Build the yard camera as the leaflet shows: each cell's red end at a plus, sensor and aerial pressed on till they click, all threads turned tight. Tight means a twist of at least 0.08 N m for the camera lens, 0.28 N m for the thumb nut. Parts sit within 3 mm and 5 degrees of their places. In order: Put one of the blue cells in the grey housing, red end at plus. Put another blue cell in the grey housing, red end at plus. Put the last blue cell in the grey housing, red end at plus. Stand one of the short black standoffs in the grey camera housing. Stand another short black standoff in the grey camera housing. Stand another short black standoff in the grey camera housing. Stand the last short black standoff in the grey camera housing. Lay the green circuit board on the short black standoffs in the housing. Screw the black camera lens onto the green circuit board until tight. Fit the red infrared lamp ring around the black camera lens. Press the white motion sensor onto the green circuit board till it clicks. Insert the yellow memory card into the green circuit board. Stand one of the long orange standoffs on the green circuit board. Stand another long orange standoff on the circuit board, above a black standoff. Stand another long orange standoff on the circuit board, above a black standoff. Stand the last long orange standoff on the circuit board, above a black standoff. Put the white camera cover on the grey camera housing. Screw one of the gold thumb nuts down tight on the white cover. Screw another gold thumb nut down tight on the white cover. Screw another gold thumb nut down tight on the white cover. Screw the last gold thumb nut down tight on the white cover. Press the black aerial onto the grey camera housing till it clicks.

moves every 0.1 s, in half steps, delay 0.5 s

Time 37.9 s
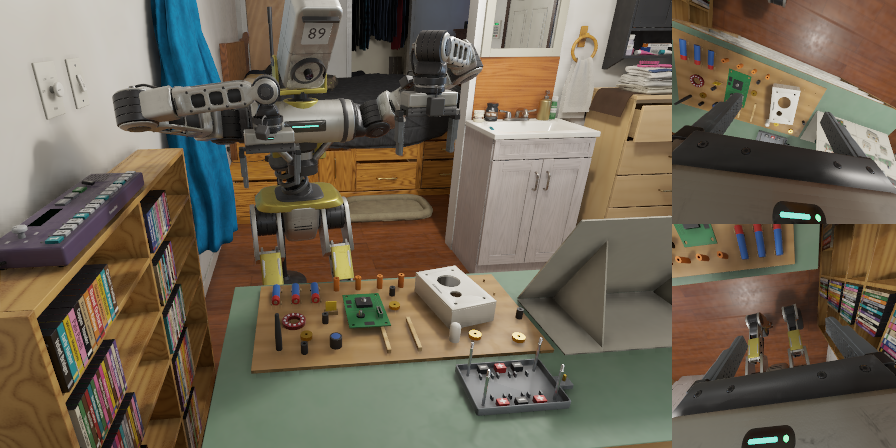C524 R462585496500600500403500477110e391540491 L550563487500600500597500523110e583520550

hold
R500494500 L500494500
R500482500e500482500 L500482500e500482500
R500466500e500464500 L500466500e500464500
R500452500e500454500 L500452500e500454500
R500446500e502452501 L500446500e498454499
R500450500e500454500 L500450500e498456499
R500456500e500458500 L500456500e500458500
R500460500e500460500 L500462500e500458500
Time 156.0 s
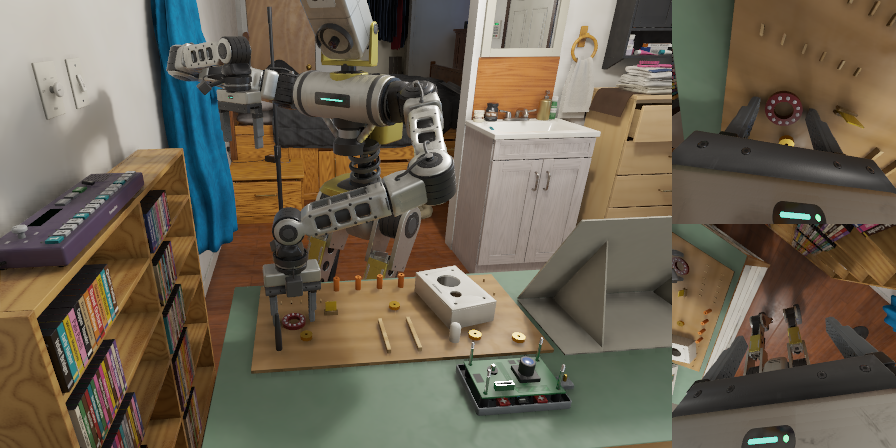C524 R442565518500600500422500562110e394520571 L479641438500600500597500523065e547565447

hold
L500500500500500500492
hold
hold
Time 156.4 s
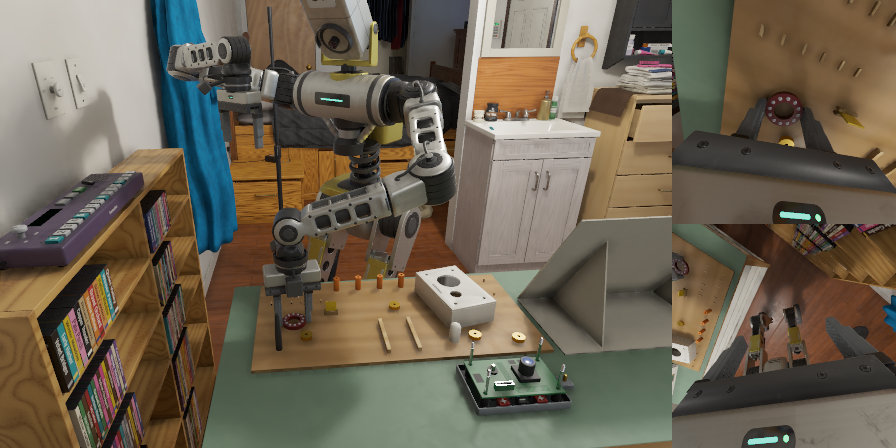C524 R442565518500600500422500562110e394520571 L479641438500600500597500523049e547565447

L500484500
L507464497
L530446486500492500500
L561442475503484499500
L589454462502478501500
L606472454500474500500
L615482450501472498500
L617484451501472498500
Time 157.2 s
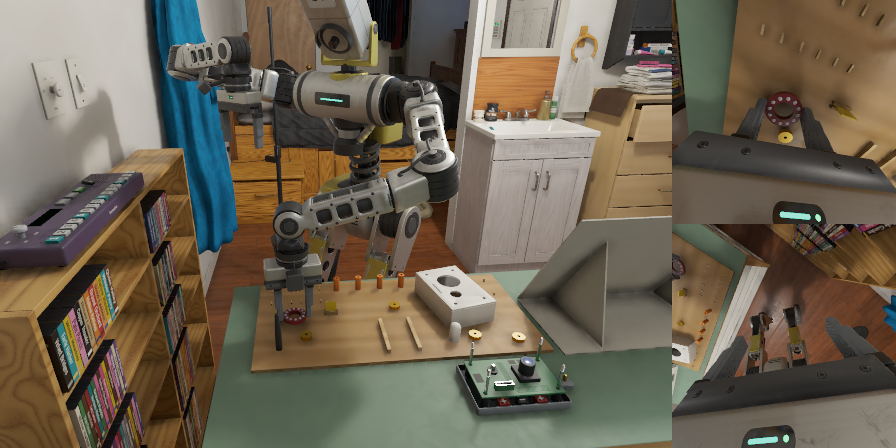C524 R442565518500600500422500562110e394520571 L481634437500600499597500525049e551562446

L617486451500470500500
L615486450500470500500
L615484450500472500500
L618484450500472500500
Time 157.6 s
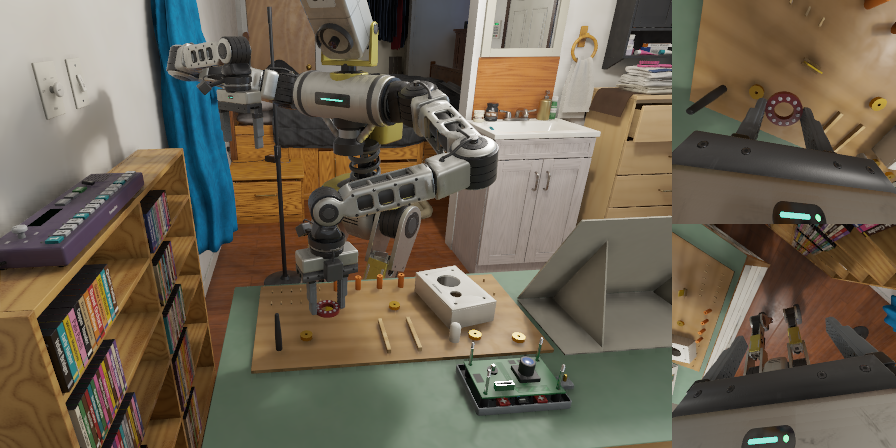C524 R442565518500600500422500562110e394520571 L503627427500600500591500542049e571556447

L618486450501470498500
L615486450501470498500
L615486450498472499500
L618484450498472499500
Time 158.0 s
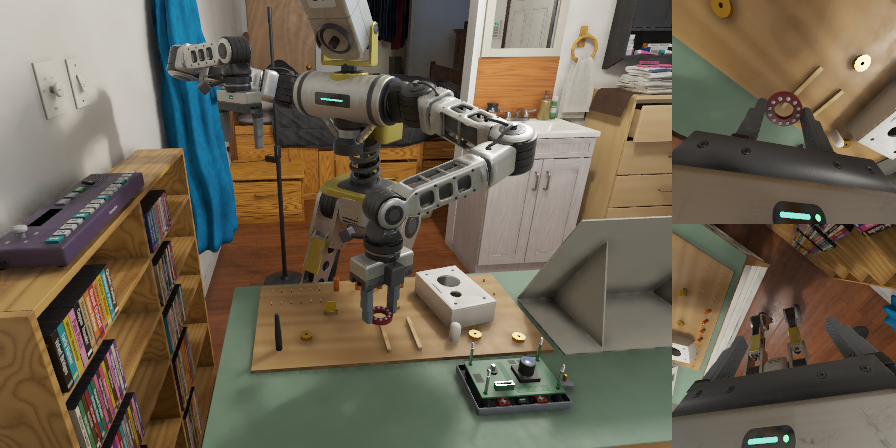C524 R442565518500600500422500562110e394520571 L528624417499600500579500561049e588551454

L618484450500472500500
L612490451500472500500
L598506458498476499500
L581522466499480497500
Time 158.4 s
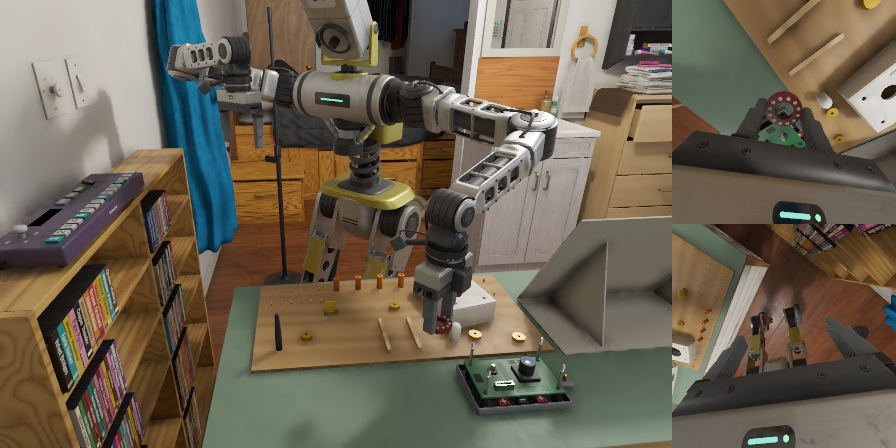C524 R442565518500600500422500562110e394520571 L553621406500600500564500577049e598547460

L546534480
L514536493500496500500
L500524500
hold
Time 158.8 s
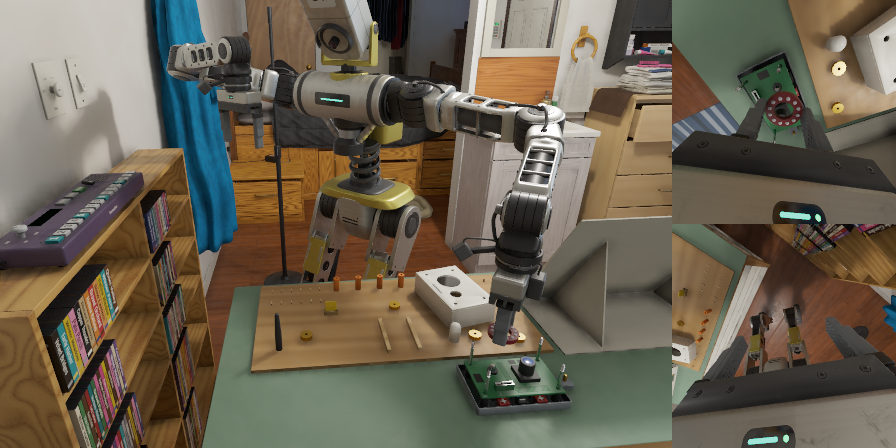C524 R442565518500600500422500562110e394520571 L577619397499600500548500588049e601546462

hold
L500500500
hold
hold
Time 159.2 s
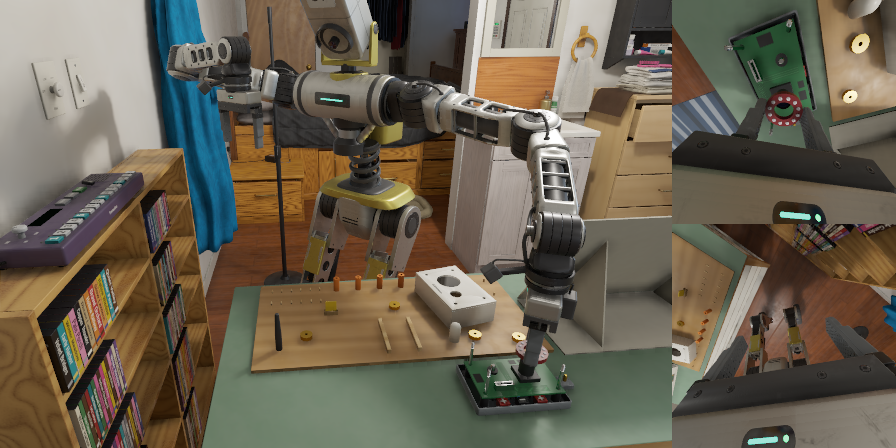C524 R442565518500600500422500562110e394520571 L583625394500600500543500590049e599548461

hold
L498508499e497496498
L497514498500498500500e493498496
L497518498
L497520501
L500512500
hold
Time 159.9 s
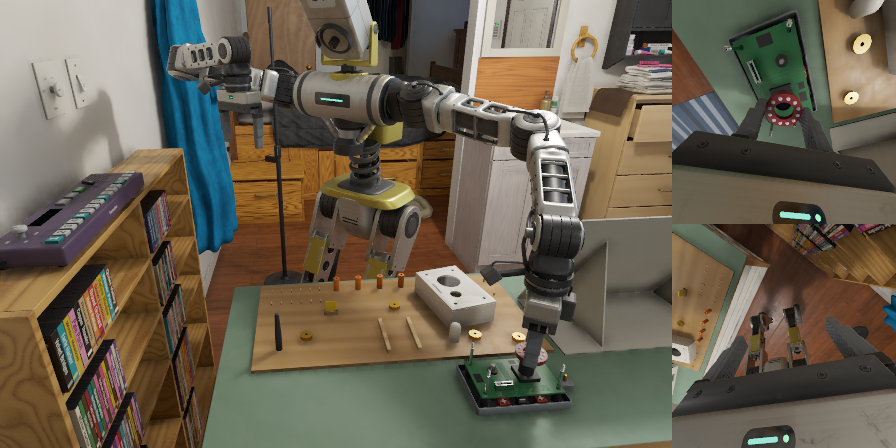C524 R442565518500600500422500562110e394520571 L583626394500600500543500590049e598548461

hold
hold
L500510500
L500518500
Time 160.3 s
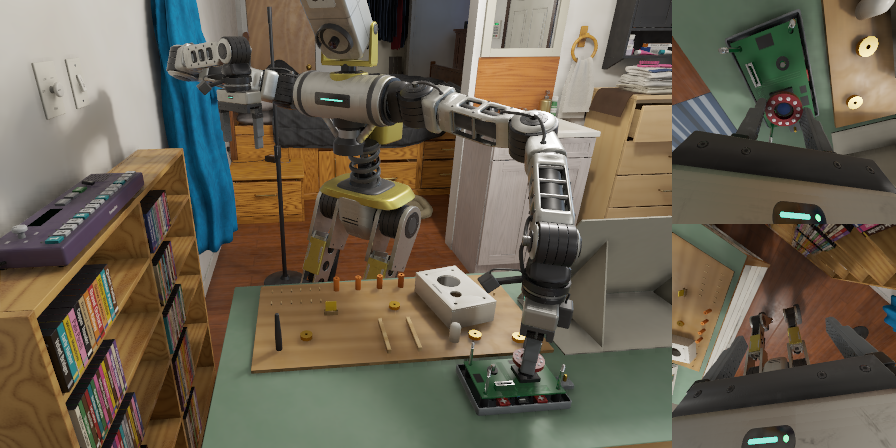C524 R442565518500600500422500562110e394520571 L582630394500600500542500591049e597549460

L500520500
L500516500
L500510500
L500506500500500500510
